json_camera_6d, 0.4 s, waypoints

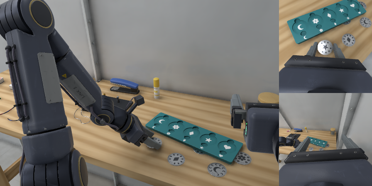R 210 17 371, 29 -26 92, 96 4 -29, 110. L 47 158 835, 70 48 53, 32 46 -83, 54. Camera 583, -7 -86 -50
{"right": {"position": [0.210, 0.017, 0.371], "rotation": [-0.039, -0.965, -0.259, 0.957, 0.038, -0.287], "gripper": 0.110}, "left": {"position": [0.047, 0.158, 0.835], "rotation": [0.644, -0.746, -0.166, 0.317, 0.459, -0.830], "gripper": 0.054}}

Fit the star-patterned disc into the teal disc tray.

{"right": {"position": [0.210, 0.017, 0.371], "rotation": [-0.040, -0.965, -0.260, 0.957, 0.038, -0.287], "gripper": 0.110}, "left": {"position": [0.045, 0.140, 0.824], "rotation": [0.644, -0.746, -0.167, 0.317, 0.460, -0.829], "gripper": 0.045}}
